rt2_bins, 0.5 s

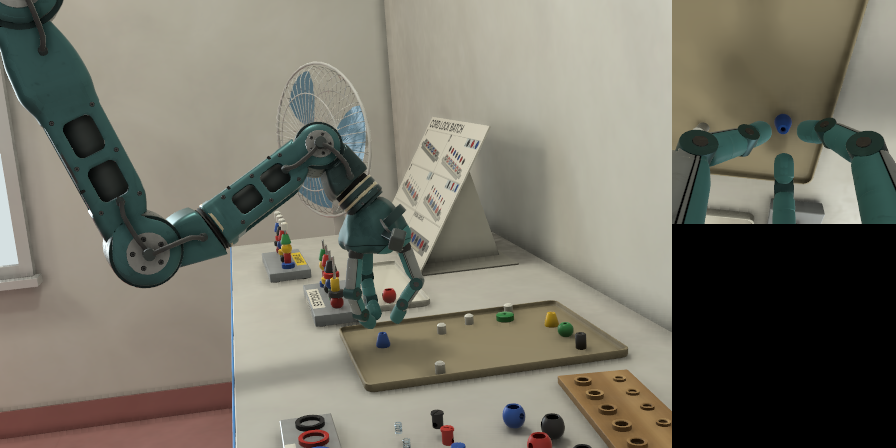R 488 11 832, 0 0 -100, -88 47 1, 27, tips 0 -22 152, 19 11 153, -19 11 153. Base. Camera 182 -1030 1163, 23 96 -18, 96 -25 -9

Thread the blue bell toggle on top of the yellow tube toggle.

0 129 128 113 128 128 128 208 128 128 128 128 128 128 128 128 128 128 128 128
